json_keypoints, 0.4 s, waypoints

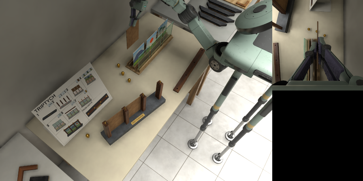R 748 222 368, 0 46 -89, 100 -1 0, 2. Base. Camera 89 1081 1360, 31 -42 -85, -80 -59 0
{"arm": {"points": [747.4, 166.8, 475.2, 736.9, 221.6, 368.4, 759.1, 221.4, 368.4]}, "base": [0.0, 0.0, 0.000]}

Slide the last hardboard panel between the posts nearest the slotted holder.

{"arm": {"points": [667.6, 306.7, 498.5, 663.8, 364.4, 392.8, 683.7, 362.4, 392.9]}, "base": [-0.1, 0.1, 0.000]}
